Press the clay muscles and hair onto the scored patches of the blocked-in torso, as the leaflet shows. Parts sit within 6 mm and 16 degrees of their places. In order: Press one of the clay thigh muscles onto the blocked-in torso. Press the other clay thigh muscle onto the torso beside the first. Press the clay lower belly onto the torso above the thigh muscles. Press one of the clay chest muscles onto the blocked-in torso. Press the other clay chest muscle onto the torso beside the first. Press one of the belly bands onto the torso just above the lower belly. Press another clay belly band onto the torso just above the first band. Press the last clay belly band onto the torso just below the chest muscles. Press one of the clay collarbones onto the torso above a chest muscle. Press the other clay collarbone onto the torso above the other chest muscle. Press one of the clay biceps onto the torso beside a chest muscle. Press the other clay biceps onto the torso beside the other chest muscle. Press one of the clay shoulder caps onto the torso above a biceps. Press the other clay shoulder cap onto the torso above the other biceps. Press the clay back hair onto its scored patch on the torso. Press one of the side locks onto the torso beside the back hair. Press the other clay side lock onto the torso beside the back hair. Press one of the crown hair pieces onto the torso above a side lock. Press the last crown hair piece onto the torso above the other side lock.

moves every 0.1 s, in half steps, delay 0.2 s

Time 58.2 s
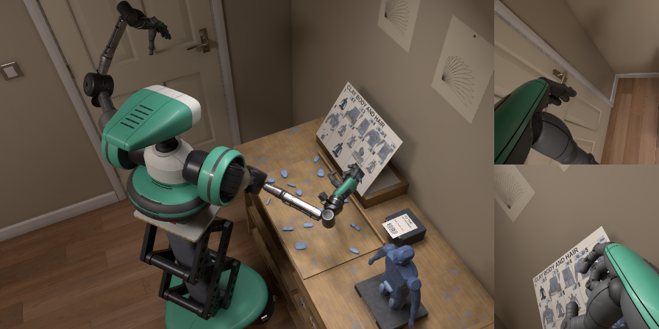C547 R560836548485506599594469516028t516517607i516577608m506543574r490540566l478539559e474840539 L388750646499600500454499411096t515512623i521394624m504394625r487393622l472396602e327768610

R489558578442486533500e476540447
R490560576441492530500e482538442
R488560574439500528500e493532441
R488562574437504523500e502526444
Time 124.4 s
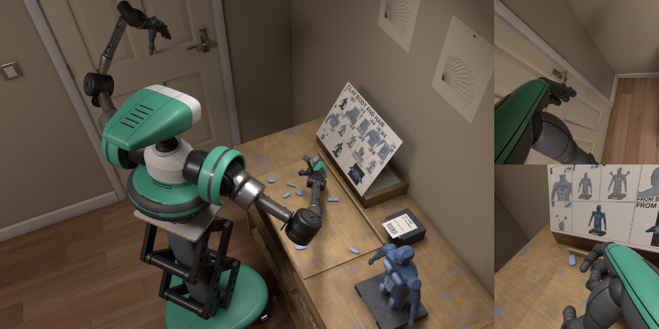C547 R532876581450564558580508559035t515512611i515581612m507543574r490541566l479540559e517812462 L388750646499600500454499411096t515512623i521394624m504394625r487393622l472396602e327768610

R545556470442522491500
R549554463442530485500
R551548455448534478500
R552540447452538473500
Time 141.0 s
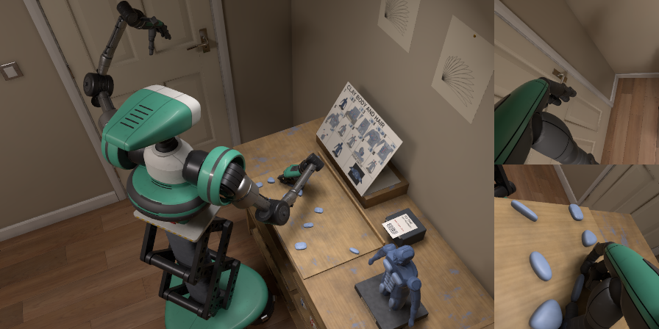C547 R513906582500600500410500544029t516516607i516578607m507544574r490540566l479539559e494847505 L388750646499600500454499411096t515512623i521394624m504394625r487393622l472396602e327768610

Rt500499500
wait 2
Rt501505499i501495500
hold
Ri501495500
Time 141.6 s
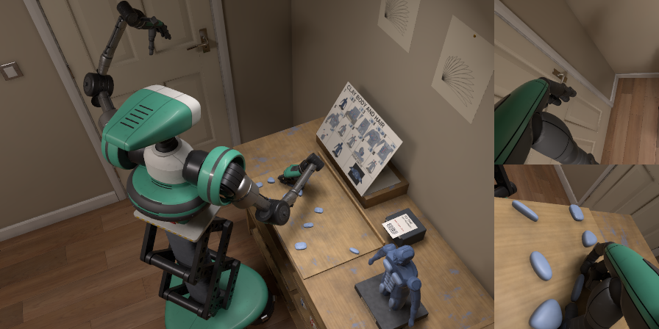C547 R513906582500600500410500544030t516516607i516578608m507544574r490540566l479539559e494847505 L388750646499600500454499411096t515512623i521394624m504394625r487393622l472396602e327768610

Rt500503500i500495500
Rt500503500i500495500
Rt500499500i500499500
Rt500502499i501498499m500500499r500500498l500500499
Rm500500497r500500497l500500497
Rt500504499i500496499
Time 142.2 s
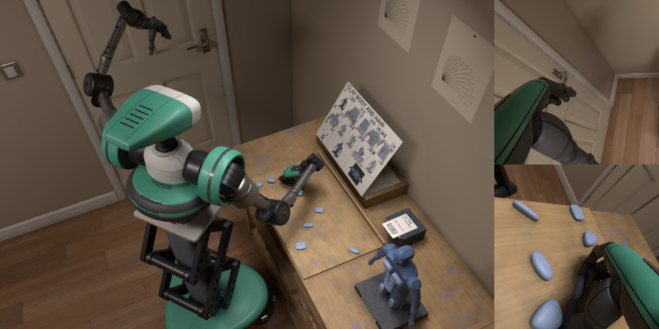C547 R513906582500600500410500544023t517520606i517572608m507544574r490540566l479539559e494847505 L388750646499600500454499411096t515512623i521394624m504394625r487393622l472396602e327768610

Rt500504499i500495499m500500497r500500497l501501497
R500500500t500505499i500494499m500500497r500500497
Ri501493498m500500497l501501498
Rt500506499m500500497r500500497l500500498
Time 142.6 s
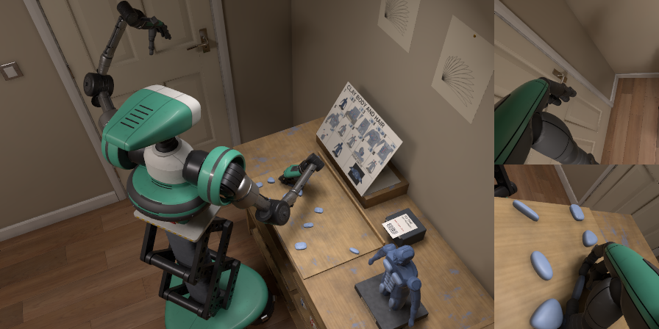C547 R513906582500600500410500544022t517521606i517572607m507544571r490540563l479539556e494847505 L388750646499600500454499411096t515512623i521394624m504394625r487393622l472396602e327768610

hold
Rt500503499i501496499m500500497r500501497l500500498
R500492500r500501499l500501499
R501482498m500500499r500502500
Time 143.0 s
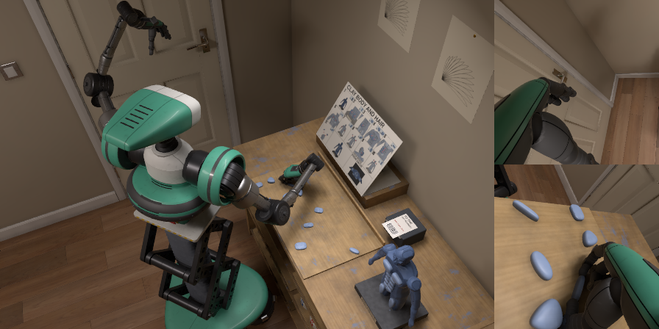C547 R513906582500600500410500544022t517521607i517572608m507544567r490540559l479540554e494847505 L388750646499600500454499411096t515512623i521394624m504394625r487393622l472396602e327768610

R501470496m500500501l500500501
R502466492502502501500r499500501
R503468484505510504500
R506474475508520507500i500496499
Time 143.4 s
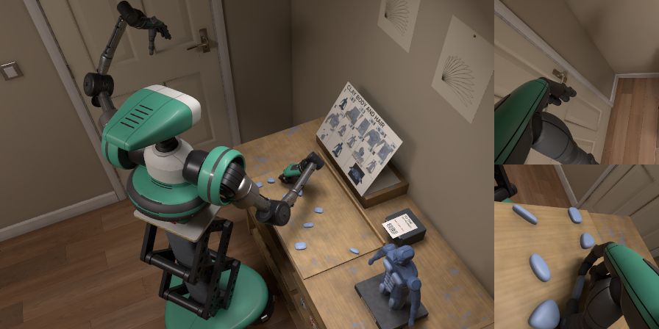C547 R513903581500600500410500543022t517521607i517572608m507544565r490542558l478541553e494847504 L388750646499600500454499411096t515512623i521394624m504394625r487393622l472396602e327768610

R509476463511532512500
R512472453512542516500t500504499i500495499m500500499r500501499l501501499e462518438
R515466442515550521500r500501498
R519462430518556524500t500505498i501494498m500501498l500501498
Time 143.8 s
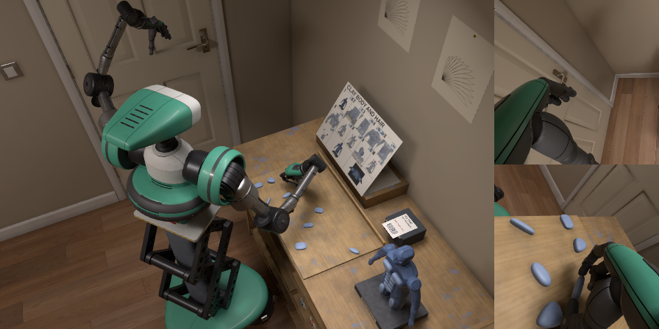C547 R514897577496600506417494555022t517521606i517572608m507544566r490541559l478540554e492848495 L388750646499600500454499411096t515512623i521394624m504394625r487393622l472396602e327768610

R523458417517558526500m500501498r500501498
R525454409519558529500t500506498i501493497
R529452402519556529500m500500499
R533452399518556530500r500500499e434496441
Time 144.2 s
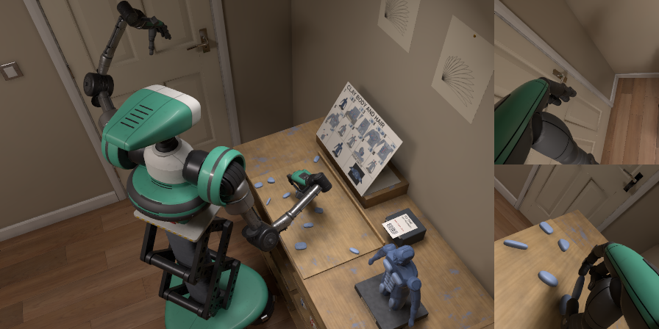C547 R517889564485597521446475580022t517521606i517572608m507545564r490543557l478541552e481852480 L388750646499600500454499411096t515512623i521394624m504394625r487393622l472396602e327768610

R534450395519554533500i501493498e448484430
R537448392519554535500e457472422
R539448391519552535500e461462421
R542450389521552535500e462456424
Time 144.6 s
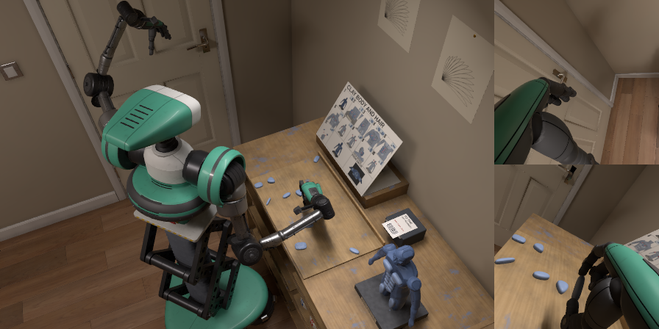C547 R524878544477589541488456589022t517521607i517572608m507545563r490543556l478541551e468851467 L388750646499600500454499411096t515512623i521394624m504394625r487393622l472396602e327768610

R544454388521552534500e459466444
R544456388521552535500e457480468
R546456390521552535500e458488485
R548458389521552534500e464488489
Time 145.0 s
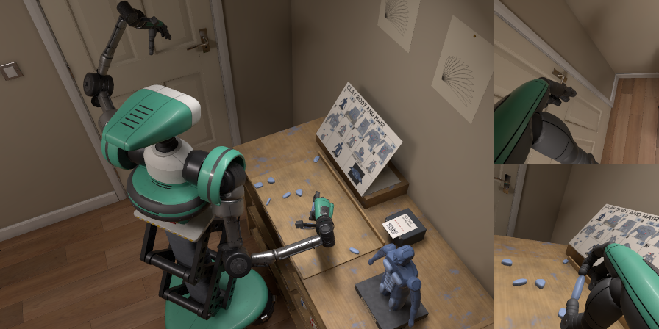C547 R533867522477576560531447579022t517521607i517572608m507545563r490543556l478541551e460843452 L388750646499600500454499411096t515512623i521394624m504394625r487393622l472396602e327768610

R548462389520554531500
R547464387520554531500
R548466389522554532500
R548468389522554530500
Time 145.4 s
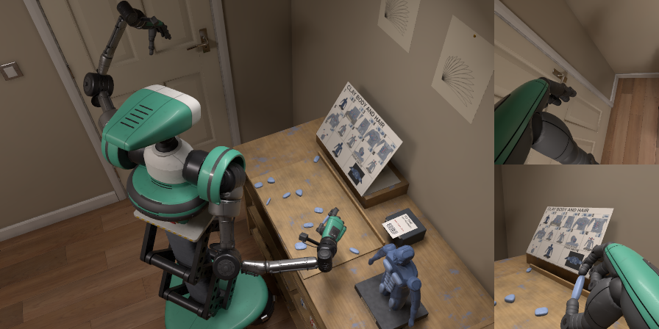C547 R543858500486562577568449553022t517521607i517572608m507545563r490543556l478541551e452840449 L388750646499600500454499411096t515512623i521394624m504394625r487393622l472396602e327768610

R550470390523556528500
R550472390524558524500
R549476392523560521500e481490492
R548478395524560518500e482488490
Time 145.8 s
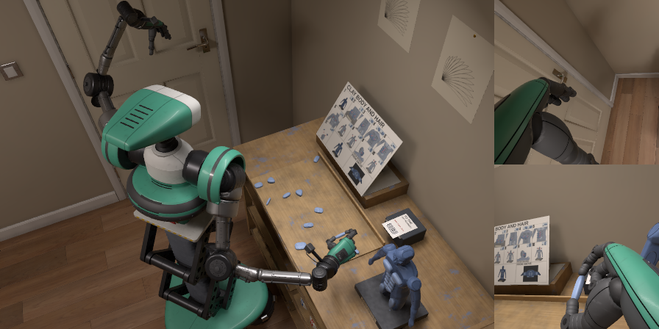C547 R553850477506548587591462515022t517521607i517572608m507545563r490543556l478541551e448838447 L388750646499600500454499411096t515512623i521394624m504394625r487393622l472396602e327768610

R547480399525562514500
R546482403526562510500
R546486409525562506500e493508510
R546488418527562500500e497508510
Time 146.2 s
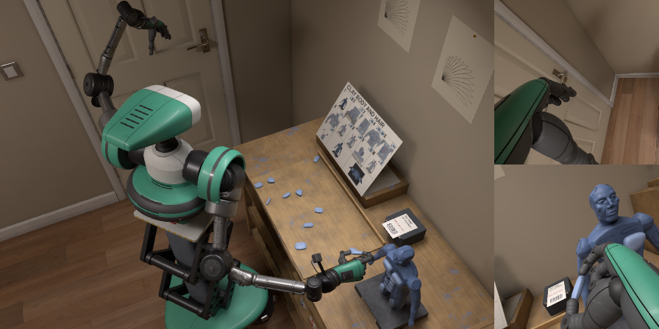C547 R565844456537536585592475470022t517521607i517572608m507545563r490543556l478541551e445836445 L388750646499600500454499411096t515512623i521394624m504394625r487393622l472396602e327768610

R546492430529562494500
R543496442528560490500
R537498459525554487500
R533498472524546484500
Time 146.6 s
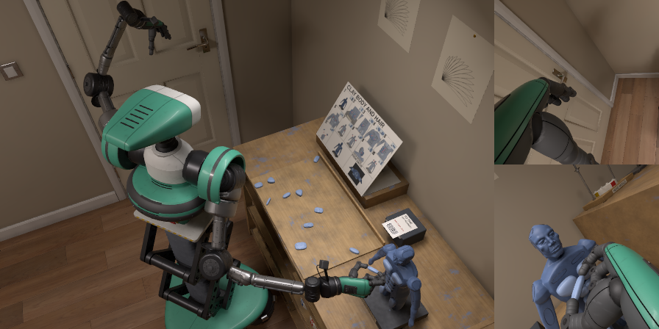C547 R575841438570522568571486431022t517521607i517572608m507545563r490543556l478541551e444837446 L388750646499600500454499411096t515512623i521394624m504394625r487393622l472396602e327768610

R533500487519536485500
R533504493514528488500
R523504499509518492500
hold
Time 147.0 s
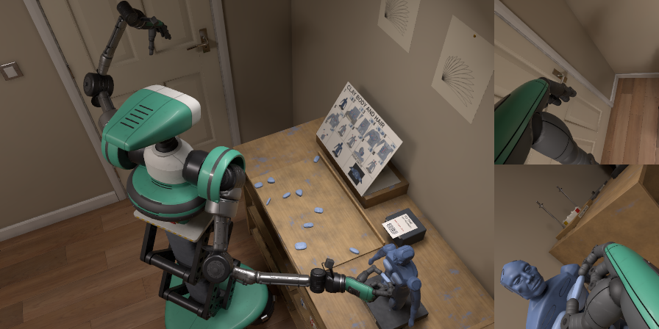C547 R583839430590504544544493410022t517521607i517572608m507545563r490543556l478541551e447833442 L388750646499600500454499411096t515512623i521394624m504394625r487393622l472396602e327768610

Rt500505498i501494498
R498500499t500502499i500497499
R502500501m500500502r500500502l501500501
R513500504499500502500r500499502l501499502
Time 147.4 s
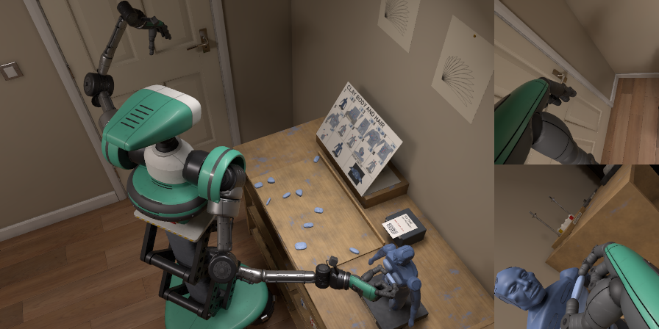C547 R587840430593499537536495407022t517521606i517572608m507545563r490543556l478541551e451834442 L388750646499600500454499411096t515512623i521394624m504394625r487393622l472396602e327768610

R525500508497498503500m500499503r500499502
R526500510
R524500509t500503499i501496499
R522500509
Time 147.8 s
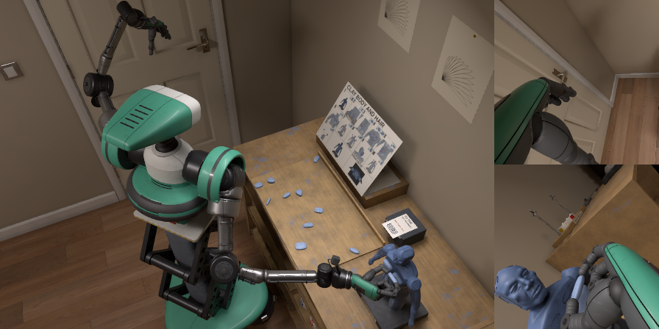C547 R589840430593501537537495407022t517521606i517572608m507545565r490542558l479541553e453832441 L388750646499600500454499411096t515512623i521394624m504394625r487393622l472396602e327768610

R519500508
R511498505m500500499
Rt500504499i500495499
Rm500501498r500501499l500501499
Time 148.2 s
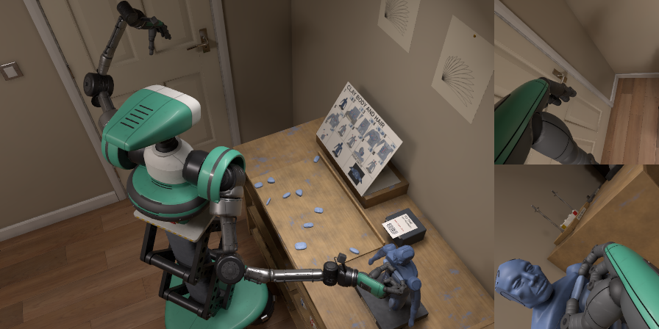C547 R594840432593501537537495407022t517521606i517572608m507544566r490542559l479540553e458832440 L388750646499600500454499411096t515512623i521394624m504394625r487393622l472396602e327768610

Rt501505499i501494499m500501498r500501498
Rt501504499i501495499
R502500501t500501500i500498500m500499501r500499500l500499500
R500500500t500499500i500501500r500499501l500499501
Rt500498500i500502500
Rt500498500i500502500r500500501
Rt498497500i499503500
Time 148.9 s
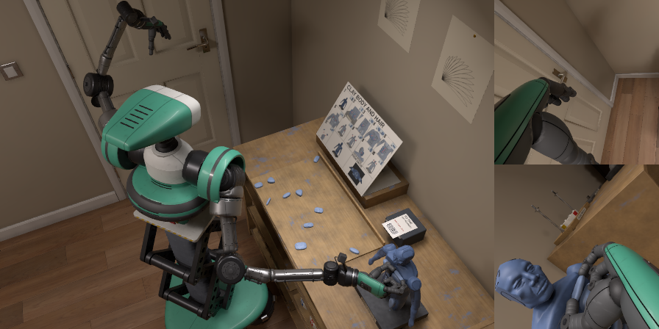C547 R593840432593501537537494407022t517521607i517572608m507544565r490542558l478541552e458832440 L388750646499600500454499411096t515512623i521394624m504394625r487393622l472396602e327768610

Rt499497500i499503500
Rt499497500
hold
Rt500498500
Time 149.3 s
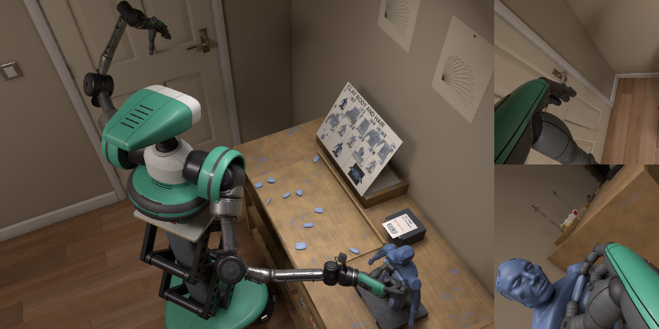C547 R594840432593501537537495407027t515518606i516576608m507544565r490542559l478540553e458832440 L388750646499600500454499411096t515512623i521394624m504394625r487393622l472396602e327768610

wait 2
R492500498
R483500495t501499500
R471500491t501500500i500501500m500500503r500500502l501500502
R462500493m500500506r500499504
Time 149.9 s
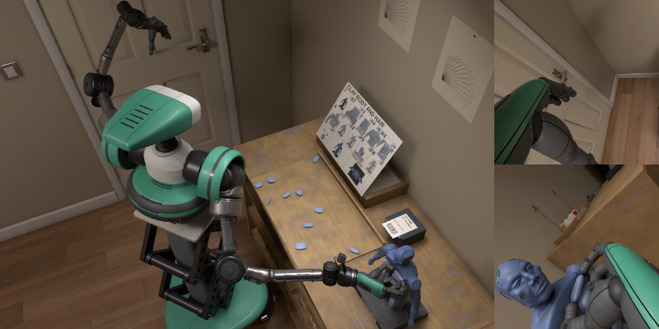C547 R592840432593501537537495407029t515516607i516577608m507544565r490542559l478540553e457832440 L388750646499600500454499411096t515512623i521394624m504394625r487393622l472396602e327768610

R447506503498496499500m500500506r500499505
R436514525494492500500m500500505r500499505l500500502
R429528554492488500500r500499503e429528548
R433538578490484499500r500500502l500500502e436498518
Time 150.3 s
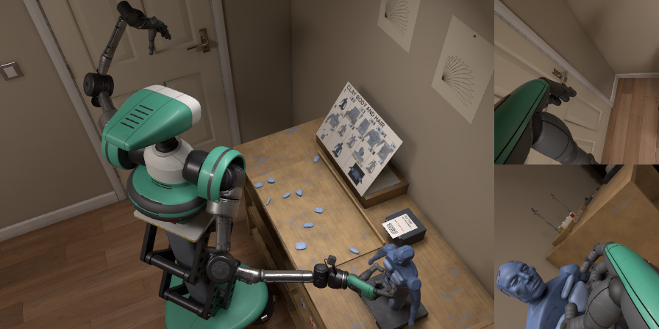C547 R583841432592502539539494408030t516516607i516578608m507544571r490541563l479540555e449833441 L388750646499600500454499411096t515512623i521394624m504394625r487393622l472396602e327768610

R444540588482476499500m500500501l500500502e456464480
R457536587471468500500
R466536584461460499500
R472536586456454499500l500499501
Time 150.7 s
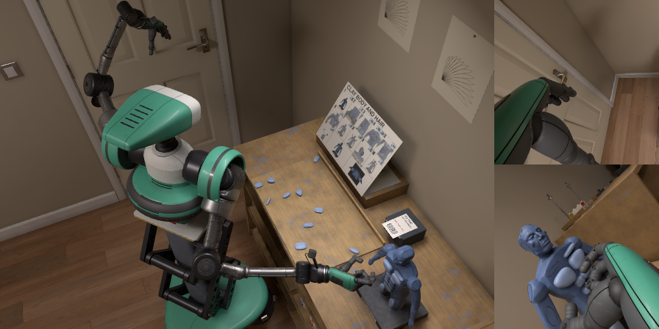C547 R570848447587507550550484415030t516516607i516578608m507543574r490540566l478540558e437833445 L388750646499600500454499411096t515512623i521394624m504394625r487393622l472396602e327768610

R472538592452450500500
R474540599452450500500
R473542605452452500500l501500501
R473544611452454498500e543482484
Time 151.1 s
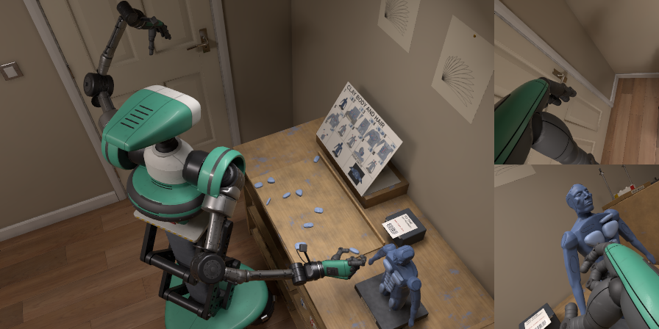C547 R563856466568525569572461443030t516516607i516578608m507543574r490540566l478539559e441819433 L388750645499600500454499411096t515512623i521394624m504394625r487393622l472396602e327768610

R472544613452454498500e538494491
R470542614454456499500e537502496
R468542614454458499500e537502496
R465540615456460499500
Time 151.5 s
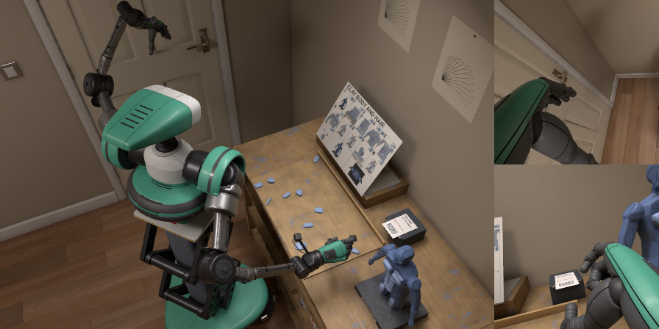C547 R557866488545549575584448483030t516516607i516578608m507543574r490540566l479539560e449814429 L388750646499600500454499411096t515512623i521394624m504394625r487393622l472396602e327768610

R460540613456462499500
R453538613456462499500
R448536610458464500500
R442534608460466501500
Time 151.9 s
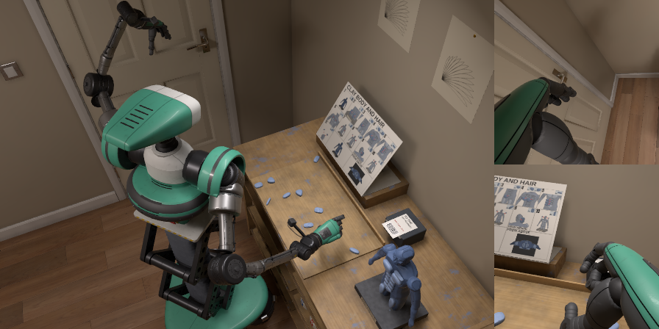C547 R548876511526571566583448523030t516516607i516578608m507543574r490540566l479539560e457816429 L388750646499600500454499411096t515512623i521394624m504394625r487393622l472396602e327768610

R433534603458466500500
R426532599458464500500
R418530592458466500500
R411526586458466500500
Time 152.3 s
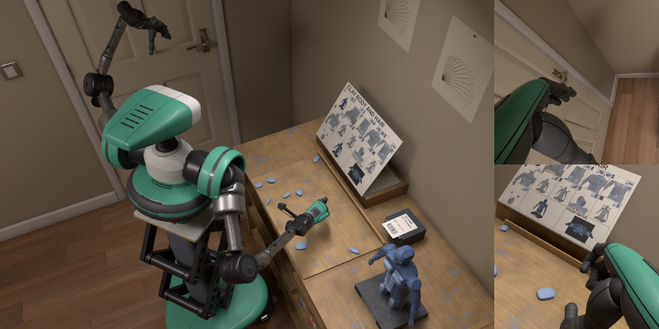C547 R535884533512588547573460556030t516516607i516578608m507543574r490540566l479539560e465820432 L388750646499600500454499411096t515512623i521394624m504394625r487393622l472396602e327768610

R405524580458464502500
R401522572455464503500
R402522560458468502500
R406520549464472502500
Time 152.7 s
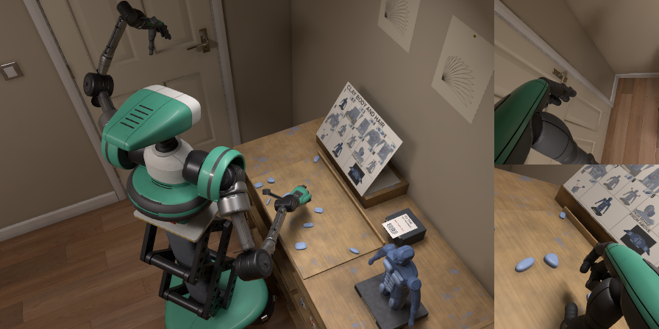C547 R516890549503598521555481581030t516516607i516578608m507543574r490540566l479539560e477827439 L388750646499600500454499411096t515512623i521394624m504394625r487393622l472396602e327768610

R409518539478482504500
R414520530491494503500
R427524520
R446524513502502501500
